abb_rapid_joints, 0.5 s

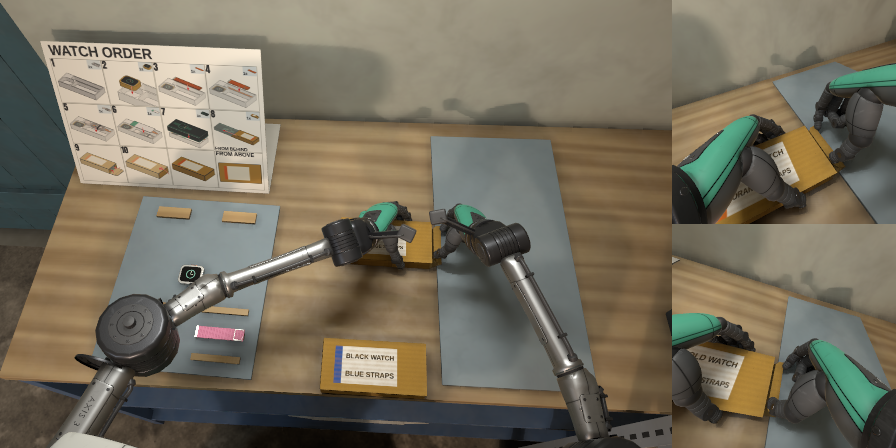R joints 77 65 -63 91 74 -59 44, 621 -321 36, -3 33 -94, 97 -22 -11, 31, tips 16 15 124, 15 79 125, 6 43 75, -10 40 66, -21 39 60. L joints 96 -9 -94 53 62 -44 78, 623 -246 29, -5 -48 -88, -100 10 0, 85, tips 14 8 124, 21 -92 126, 4 -92 126, -13 -91 122, -28 -96 106. Torso joints 172. Base. Camera 186 -154 907, 47 4 -88, 6 -100 -2
T_ROB_R: MoveAbsJ [77.1,65.4,-63.3,90.8,73.5,-58.9,43.8], vmax, fine, tool0;
T_ROB_R: g_MoveTo 31.4;
T_ROB_R: Set_thumb [16.4,15.0,123.9];
T_ROB_R: Set_index [14.9,79.4,124.7];
T_ROB_R: Set_middle [6.2,43.4,74.8];
T_ROB_R: Set_ring [-10.1,40.1,66.3];
T_ROB_R: Set_little [-21.1,39.0,59.8];
T_ROB_L: MoveAbsJ [96.5,-9.3,-94.4,52.8,62.5,-44.0,78.3], vmax, fine, tool0;
T_ROB_L: g_MoveTo 85.4;
T_ROB_L: Set_thumb [13.8,8.2,123.5];
T_ROB_L: Set_index [20.7,-92.4,126.1];
T_ROB_L: Set_middle [3.6,-91.8,125.6];
T_ROB_L: Set_ring [-12.6,-90.7,122.1];
T_ROB_L: Set_little [-28.4,-96.5,106.4];
Set_torso [172.5];
Set_base [0.0,0.0,0.0];

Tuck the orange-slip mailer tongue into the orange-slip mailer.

T_ROB_R: MoveAbsJ [76.9,64.5,-62.9,88.9,76.3,-58.6,39.0], vmax, fine, tool0;
T_ROB_R: g_MoveTo 33.5;
T_ROB_R: Set_thumb [16.8,13.0,124.6];
T_ROB_R: Set_index [15.5,80.3,125.2];
T_ROB_R: Set_middle [6.3,43.6,74.3];
T_ROB_R: Set_ring [-10.2,40.2,65.5];
T_ROB_R: Set_little [-21.2,39.1,59.2];
T_ROB_L: MoveAbsJ [96.3,-9.6,-94.3,52.2,62.8,-43.6,78.0], vmax, fine, tool0;
T_ROB_L: g_MoveTo 70.1;
T_ROB_L: Set_thumb [14.7,-31.7,124.5];
T_ROB_L: Set_index [20.8,-74.7,126.5];
T_ROB_L: Set_middle [4.7,-81.2,125.1];
T_ROB_L: Set_ring [-11.3,-85.1,122.4];
T_ROB_L: Set_little [-29.1,-94.8,107.7];
Set_base [-0.1,-0.1,0.0];
